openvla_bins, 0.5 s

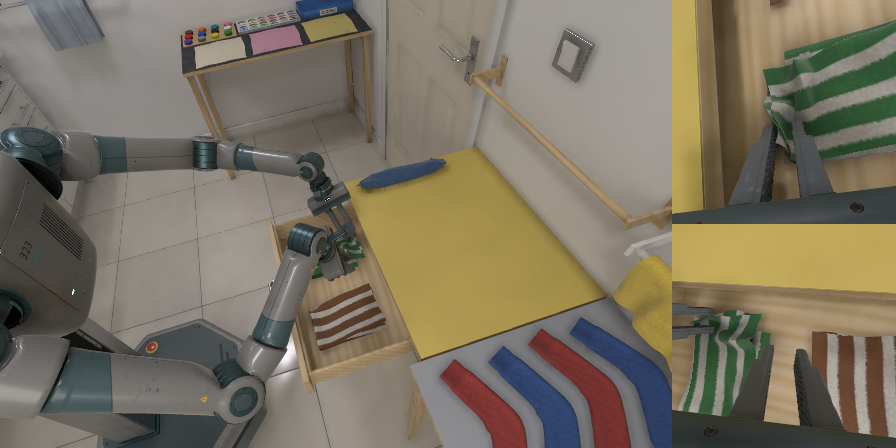R 34 112 1045, 38 29 88, 30 86 -41, 24. L 42 33 1214, 46 79 41, -88 45 12, 19. Base. Camera 1641, -9 -63 -77

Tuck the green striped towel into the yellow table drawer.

128 128 128 128 128 128 47 124 118 113 139 124 125 32 128 128 128
